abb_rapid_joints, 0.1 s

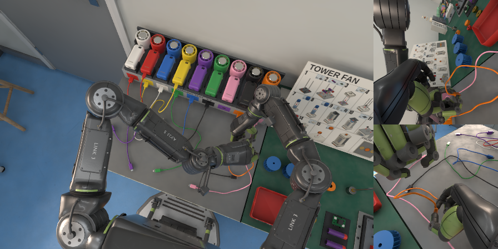R joints 90 16 -108 54 129 -99 -70, 461 -134 47, -36 -44 -82, -48 85 -24, 2, tips 18 34 106, 19 58 108, 7 45 62, -10 43 56, -22 42 51. L joints 105 15 -111 123 21 -49 59, 414 -120 137, 60 -16 -79, -14 95 -29, 15, tips 17 -26 106, 17 -68 108, 7 -44 74, -10 -41 66, -21 -39 60. Torso joints 343. Base. Camera 176 1 951, 30 10 -95, 35 -94 1
T_ROB_R: MoveAbsJ [90.0,15.6,-107.7,53.5,129.3,-99.1,-69.8], vmax, fine, tool0;
T_ROB_R: g_MoveTo 2.4;
T_ROB_R: Set_thumb [17.8,33.8,106.2];
T_ROB_R: Set_index [18.6,57.5,108.1];
T_ROB_R: Set_middle [6.8,44.9,62.5];
T_ROB_R: Set_ring [-10.2,43.2,55.6];
T_ROB_R: Set_little [-22.0,41.7,50.6];
T_ROB_L: MoveAbsJ [105.2,15.0,-110.5,123.0,21.1,-48.7,58.6], vmax, fine, tool0;
T_ROB_L: g_MoveTo 14.6;
T_ROB_L: Set_thumb [17.2,-26.2,106.3];
T_ROB_L: Set_index [17.4,-68.1,107.8];
T_ROB_L: Set_middle [6.6,-43.5,74.2];
T_ROB_L: Set_ring [-10.2,-40.6,65.6];
T_ROB_L: Set_little [-21.3,-38.9,59.7];
Set_torso [343.1];
Set_base [0.0,0.0,0.0];

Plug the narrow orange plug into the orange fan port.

T_ROB_R: MoveAbsJ [92.2,20.6,-106.6,61.8,127.4,-92.7,-67.8], vmax, fine, tool0;
T_ROB_R: g_MoveTo 0.0;
T_ROB_R: Set_thumb [18.7,43.0,101.6];
T_ROB_R: Set_index [20.4,47.6,102.4];
T_ROB_R: Set_middle [6.8,44.9,62.4];
T_ROB_R: Set_ring [-10.3,43.5,55.4];
T_ROB_R: Set_little [-21.6,41.7,50.6];
T_ROB_L: MoveAbsJ [110.6,21.4,-115.5,126.6,16.6,-38.8,51.8], vmax, fine, tool0;
T_ROB_L: g_MoveTo 15.2;
T_ROB_L: Set_thumb [17.1,-26.5,106.3];
T_ROB_L: Set_index [17.4,-68.4,107.7];
T_ROB_L: Set_middle [6.6,-43.5,74.3];
T_ROB_L: Set_ring [-10.3,-40.7,65.2];
T_ROB_L: Set_little [-20.9,-38.7,59.8];
Set_base [0.1,0.0,0.0];
